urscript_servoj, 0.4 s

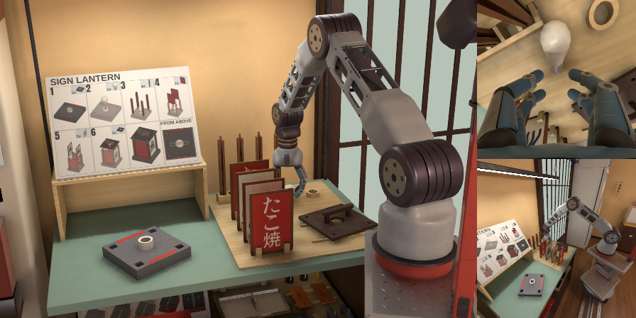R joints 58 53 88 0 39 120, 578 -533 868, -1 0 -100, -100 -5 1, 38, tips 19 -27 147, 18 27 147, -18 27 146, -18 -27 147. Torso joints 483. Base. Camera 371 1147 1621, 20 -91 -36, -98 -20 -3
servoj([1.0106, 0.9240, 1.5350, -0.0045, 0.6890, 2.0882])
rq_move(178)
set_thumb([0.019, -0.027, 0.147])
set_index([0.018, 0.027, 0.147])
set_middle([-0.018, 0.027, 0.146])
set_ring([-0.018, -0.027, 0.147])
set_torso([0.483])
set_base([0.000, 0.000, 0.0000])

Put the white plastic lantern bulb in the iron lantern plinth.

servoj([1.0113, 0.9904, 1.5228, -0.0171, 0.6297, 2.0891])
rq_move(199)
set_thumb([0.019, -0.022, 0.147])
set_index([0.018, 0.022, 0.147])
set_middle([-0.018, 0.023, 0.146])
set_ring([-0.018, -0.022, 0.147])
